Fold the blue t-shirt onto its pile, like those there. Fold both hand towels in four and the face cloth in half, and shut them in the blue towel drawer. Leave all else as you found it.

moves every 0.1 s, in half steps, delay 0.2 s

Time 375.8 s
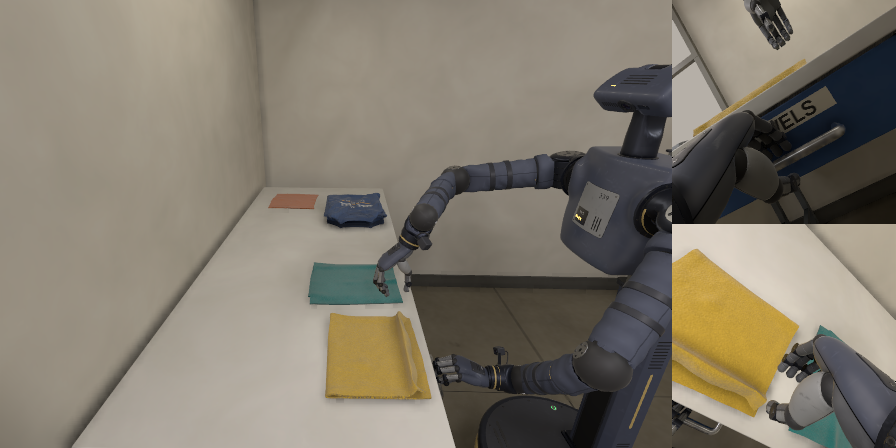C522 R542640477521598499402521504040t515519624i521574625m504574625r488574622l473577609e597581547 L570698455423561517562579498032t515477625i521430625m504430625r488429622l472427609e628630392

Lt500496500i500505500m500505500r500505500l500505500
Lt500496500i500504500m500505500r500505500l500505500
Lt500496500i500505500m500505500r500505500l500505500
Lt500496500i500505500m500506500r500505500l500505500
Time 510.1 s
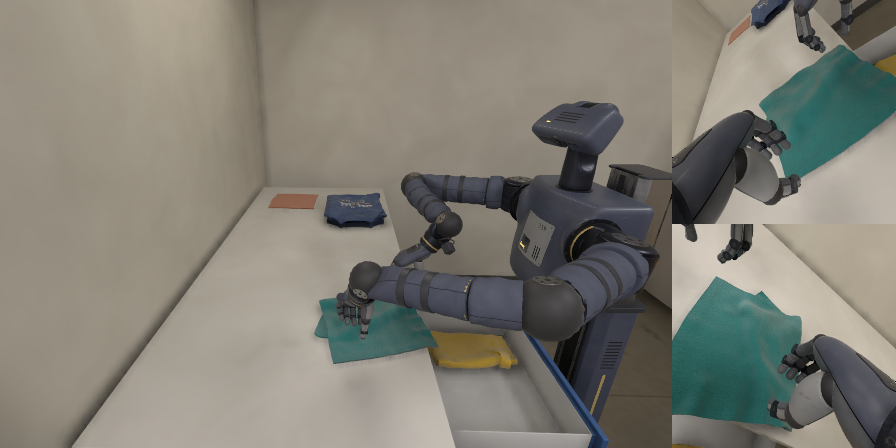C522 R552645487500600500401500511034t515522624i521572625m504571625r487572622l473574609e568592564 L514643438500600500517500401034t515478624i521428625m504429625r487428622l473427609e578581368

R501504486500520500500e486492467 L487504495
R503504486500518500500e487478463 L487504495
R503502486502516500500e488484467 L489504496500498500500
R503502486502516500500e490488467 L489502496500496500500e497500504
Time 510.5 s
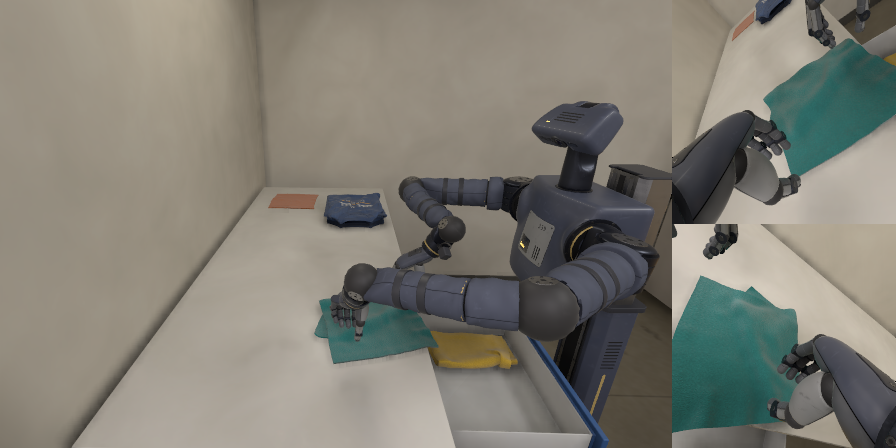C522 R552646484500600499403500526034t515522624i521572625m504571625r487572622l473574609e565591557 L511643437500600500519500402034t515478624i521428625m504429625r487428622l473427609e577582370

R500504488500516500500e492488470 L490502498e495498507
R500504488500514500500e491488474 L492504500500498500500
R502502490500514500500e494486476 L492502500
R502502490500512500500e495486475 L492502500500498500500
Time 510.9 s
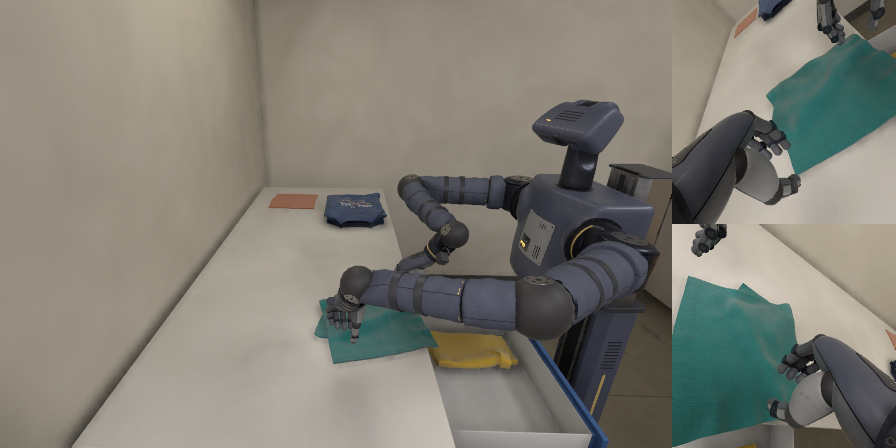C522 R552647481500600500407500537034t515522624i521572625m504571625r487572622l473574609e563589550 L509644436500600500520500402034t515478624i521428625m504429625r487428622l473427609e576582371

R502502490500510500500e496486479 L494502499
R501502494500506500500 L496502499
R500500498
hold
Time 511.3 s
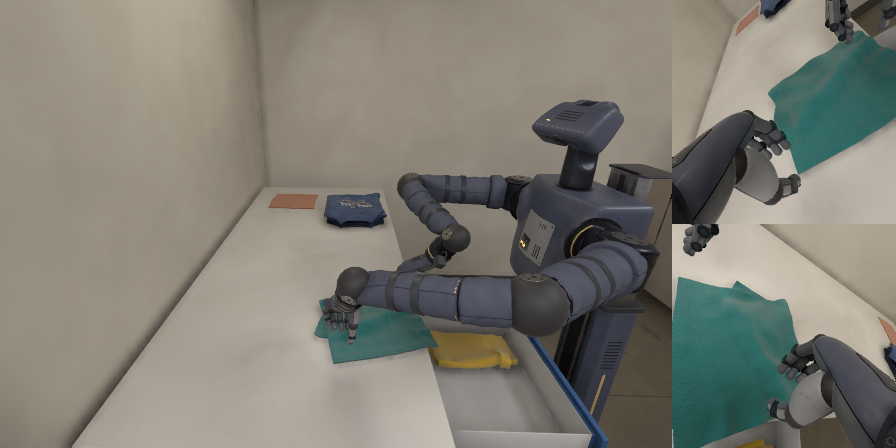C522 R552648479500600500411500545034t515522624i521572625m504571625r487572622l473574609e562586546 L507645436500600500522500402034t515478624i521428625m504429625r487428622l473427609e575582372

hold
hold
L499498504502498500500
L497496514505498503500
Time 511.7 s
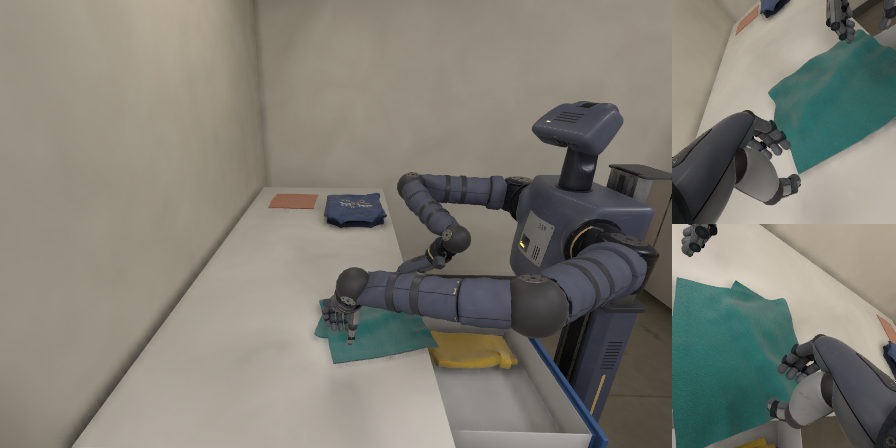C522 R552647479500600500411500545034t515522624i521572625m504571625r487572622l473574609e562586546 L507645436500600500522500402034t515478624i521428625m504429625r487428622l473427609e575582372

L495492526511498504500
L492488539519498508500e498508502
L488484551526496511500e498508502
L484478560530492512500e497506504
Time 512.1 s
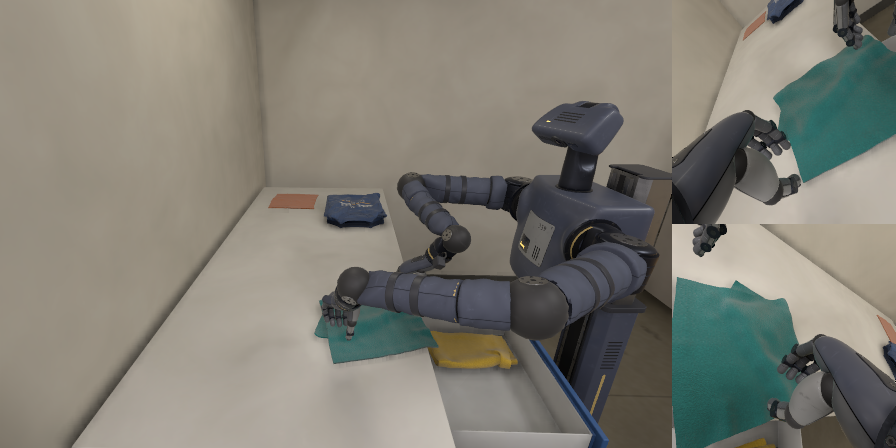C522 R552647479500600500411500545034t515522624i521572625m504571625r487572622l473574609e562586546 L506643441497600509523509403034t515478624i521428625m504429625r487428622l473427609e575583372

L481470566536488513500e498512502
L475464566538484514500e497512504
L469460561540478514500e500516500
Re500498498 L467460555540472512500e498520502
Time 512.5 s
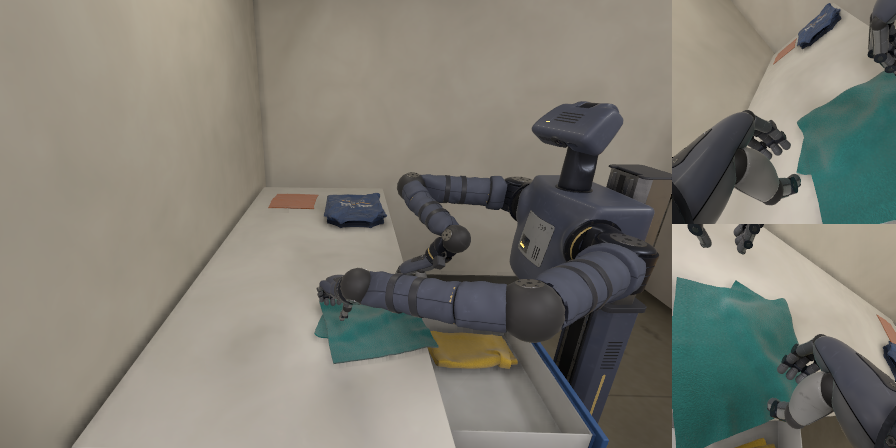C522 R552647479500600500411500545034t515522624i521572625m504571625r487572622l473574609e562586546 L501637456486594532529535411034t515478624i521428625m504429625r487428622l473427609e575585373

L461460543541464510500e498522500
L457468530538458505500e500524500
L454474515533454500500e497522504
L457488502525450495500
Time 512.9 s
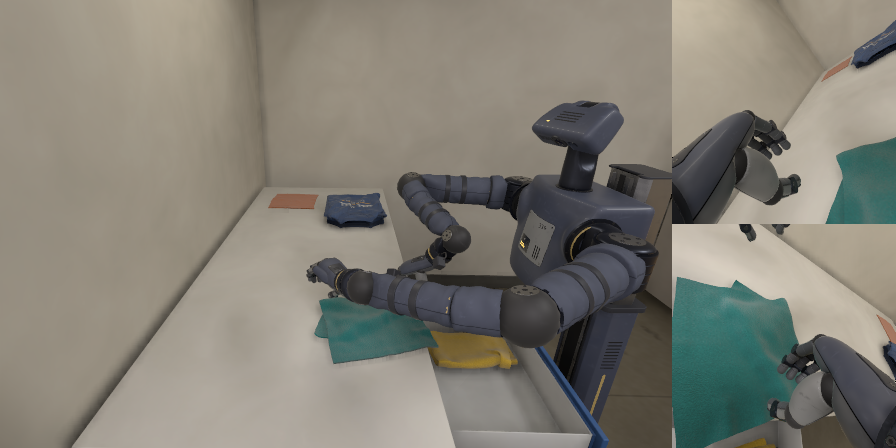C522 R552648479500600500411500545034t515522624i521572625m504571625r487572622l473574609e562586546 L492628466469580552545560434034t515478624i521428625m504429625r487428622l473426609e574589373

L464504489518446489500
L470514476511446484500e500518502
L480526467504448478500e500518502
L495538464500450471500e497514505
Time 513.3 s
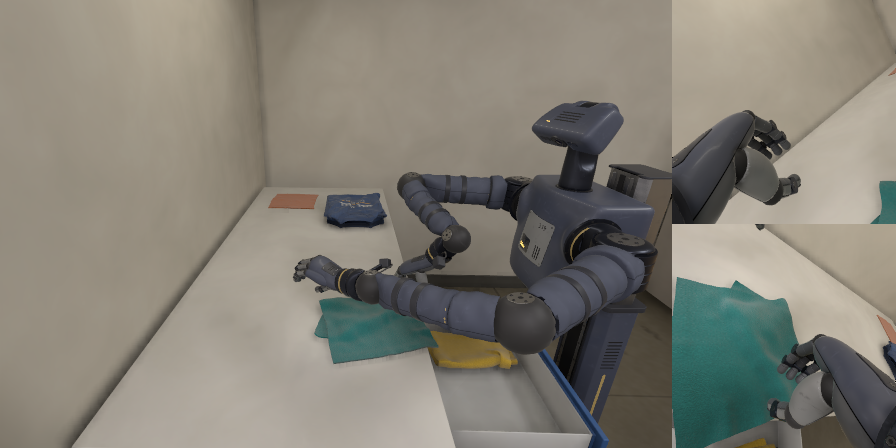C522 R552647479500600500411500545034t515522624i521572625m504571625r487572622l473574609e562586546 L483628464455575548569563466034t515478624i521428625m504429625r487428622l473426609e574593374

L509548463494454468500e497508505
L524550464489460465500e497506505
L536552464485466462500e500506502
L545548466483470462500e497504505
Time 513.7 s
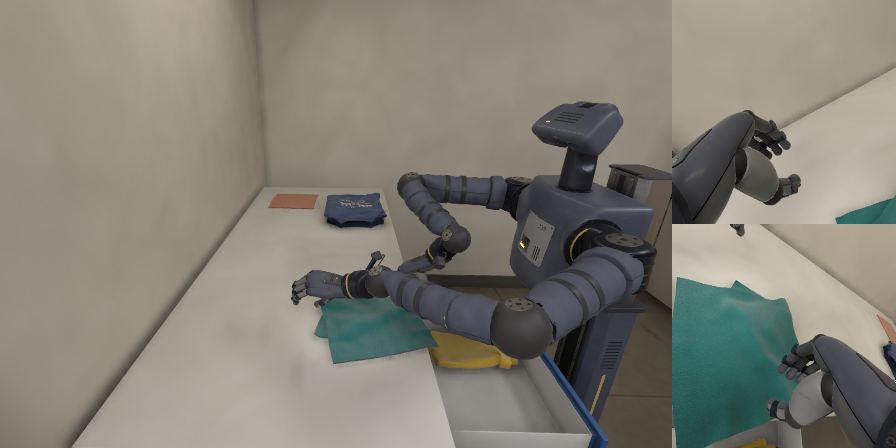C522 R552647479500600500411500545034t515522624i521572625m504571625r487572622l473574609e562586546 L484636456458585532587547489034t515478624i521428625m504429625r487428622l473426609e574595374

L549538467483474464500e497502505
L551526471484478466500e497496504
L550516475483482470500e497494504
L545510478485486475500e497494504
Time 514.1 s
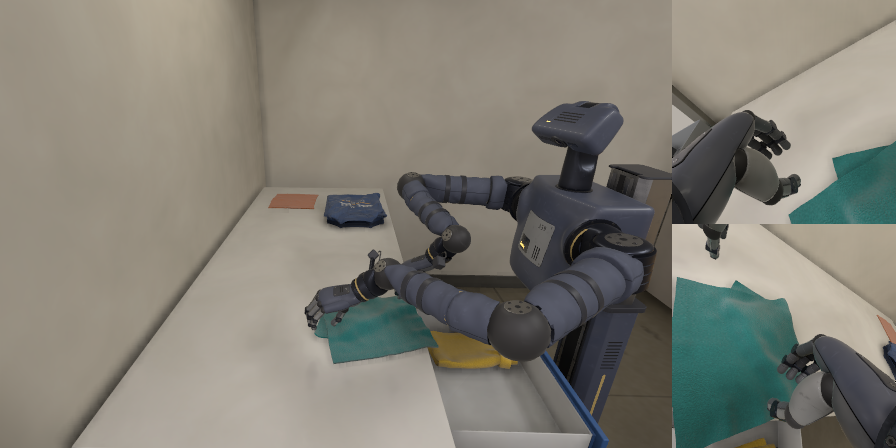C522 R552647479500600500411500545034t515522624i521572625m504571625r487572622l473574609e562586546 L496647448481597513598518507034t515478624i521428625m504429625r487428622l473426609e573596375

L538504481486490479500e497494504
L530500483489492484500
L525500489492494488500
L516500493495496493500
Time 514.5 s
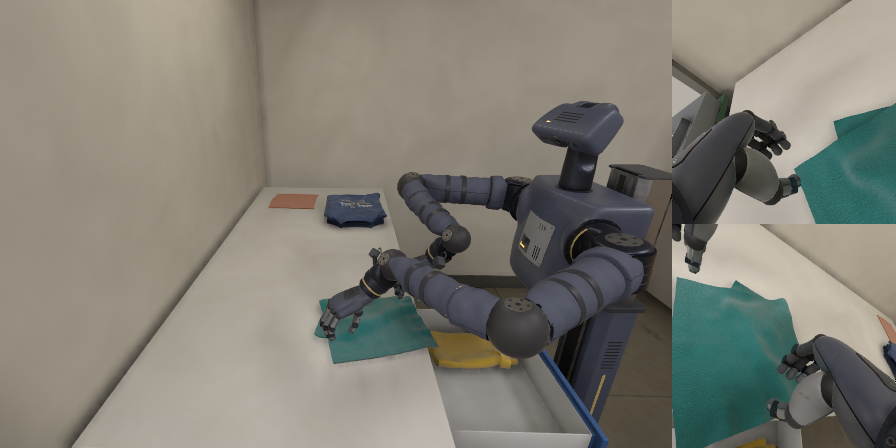C522 R552647479500600500411500545034t515522624i521572625m504571625r487572622l473574609e562586546 L505649443496600503599503514034t515478624i521428625m504429625r487428622l473426609e573595375

L507500495497498495500
L502500498498500498500
hold
hold
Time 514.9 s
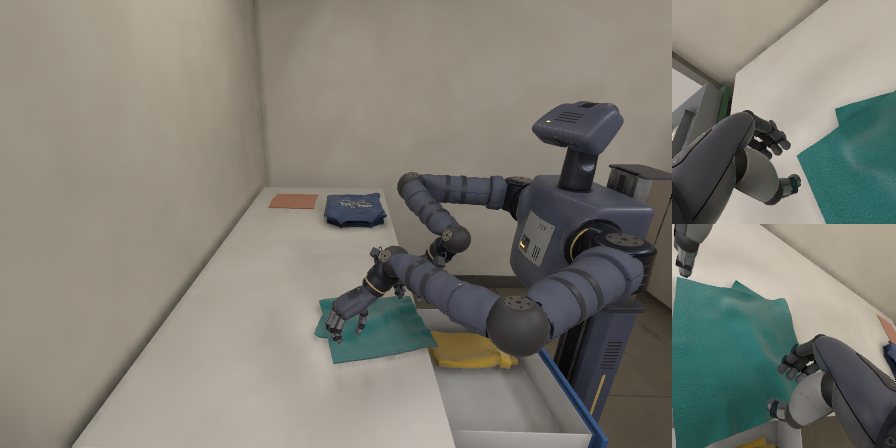C522 R552647479500600500411500545034t515522624i521572625m504571625r487572622l473574609e562586546 L507649442500600500599500516034t515478624i521428625m504429625r487428622l473426609e573594375

L496524501
L491550502
L491562502
L491558502
L496546501
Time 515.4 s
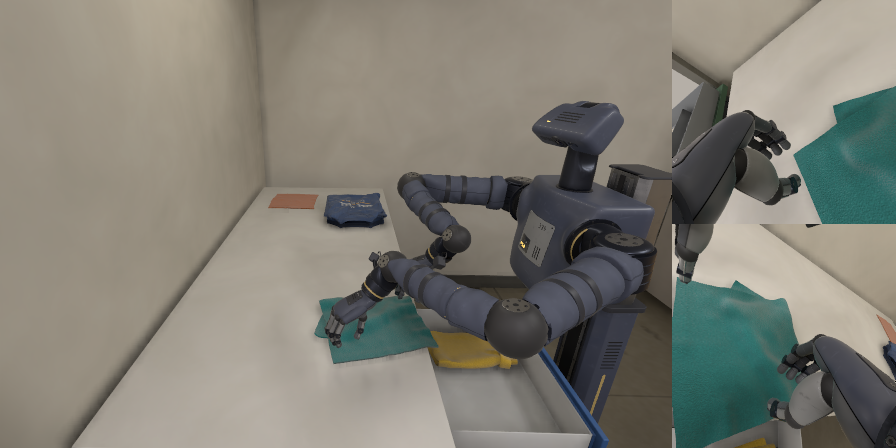C522 R552647479500600500411500545034t515522624i521572625m504571625r487572622l473574609e562586546 L506656442500600500599500515034t515478624i521428625m504429625r487428622l473426609e572598377

L500532500
L502516500
hold
L500500500
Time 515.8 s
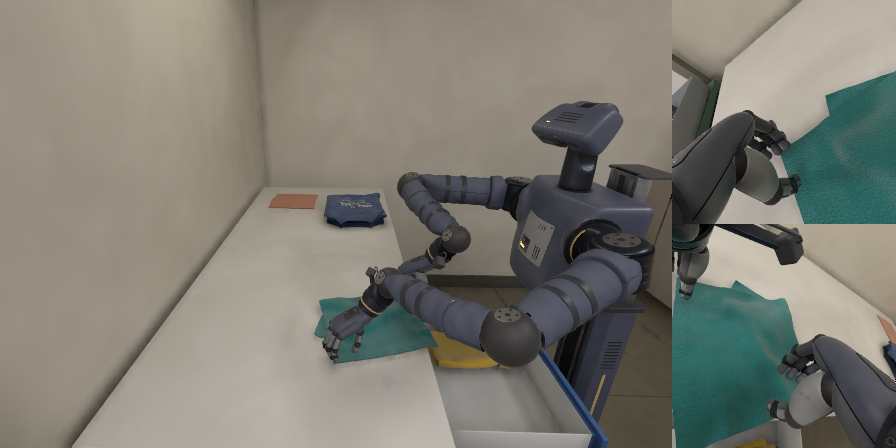C522 R552647479500600500411500545034t515522624i521572625m504571625r487572622l473574609e562586546 L506664443500600500599500515034t515478624i521428625m504429625r487428622l473426609e572603378

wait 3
L500500500
L500504500
L500508500
L500510500
L500510500
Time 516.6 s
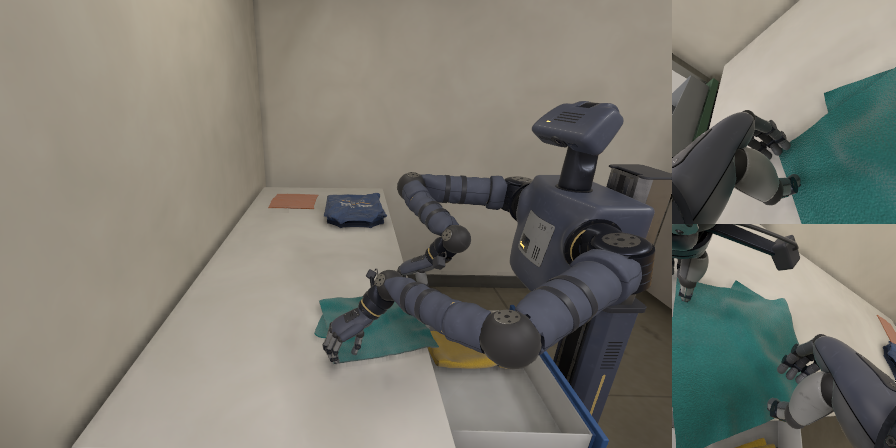C522 R552647479500600500411500545034t515522624i521572625m504571625r487572622l473574609e562586546 L506665443500600500599500515034t515478624i521428625m504429625r487428622l473426609e573603378

L500510500
L500510500
Li501500500
L502512500t500499500
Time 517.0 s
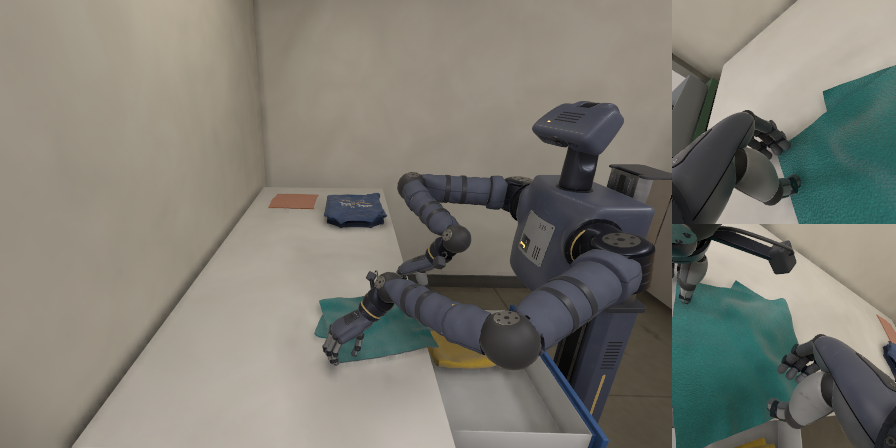C522 R553647479500600500411500545034t515522624i521572625m504571625r487572622l473574609e562586546 L505666443500600500599500515035t515478624i521429625m504429625r487428622l473426609e573604378

hold
Lm499499501
Lt501499501
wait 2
Lt501499500
L500512498t501493500i500504500m500505500r500506500l500505500
hold
L500510498i500504500m500505500r500506500l500505500
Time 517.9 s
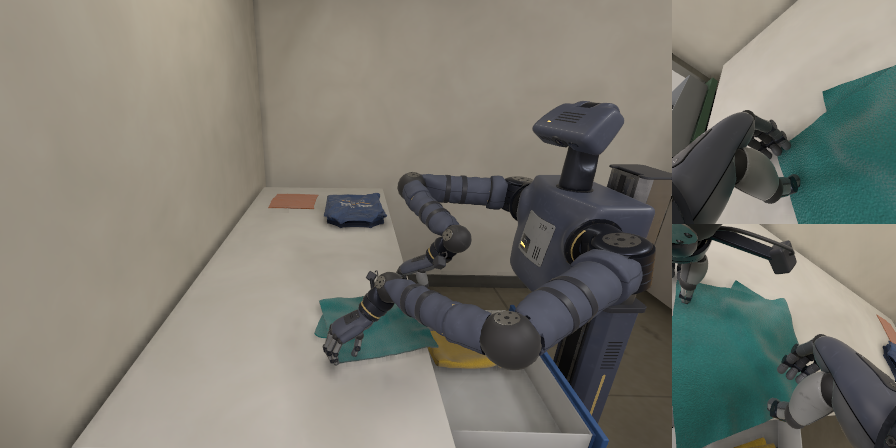C522 R553647479500600500411500545034t515522624i521572625m504571625r487572622l473574609e562586546 L506666443500600500599500515033t514477625i521429625m504429625r487429622l473427609e573604378

Lt500493499i500504500m500505500r500506500l500505500
Lt500494499i500504500m500505500r500506500l500505500
Lt500494499i500504500m500505500r500506500l500505500
Li500504500m500505500r500506500l500505500
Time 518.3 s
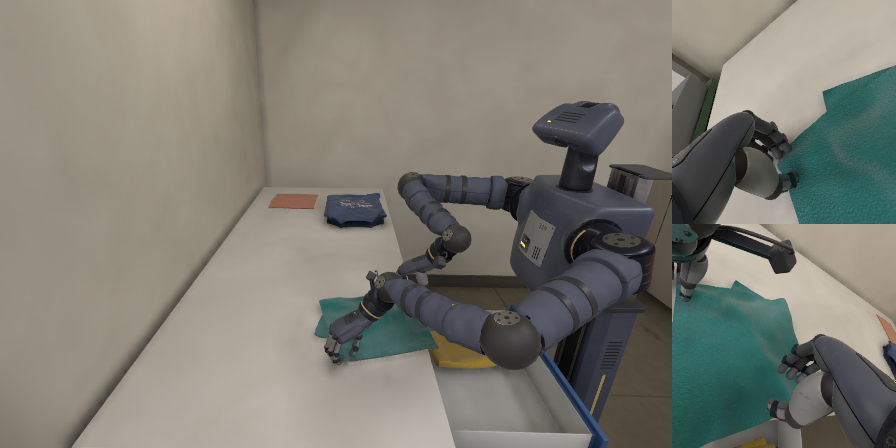C522 R553647479500600500411500545034t515522624i521572625m504571625r487572622l473574609e562586546 L505666443500600500599500515020t515471624i521435625m504436625r487437622l473434609e573604378

Lt500496500i500504500m500505500r500506500l500505500
L502512500i500504500m500505500r500506500l500505500
Lt500496500i500504500m500505500r500506499l500505500
Lt501495500i500504500m500505500r501506499l500505500
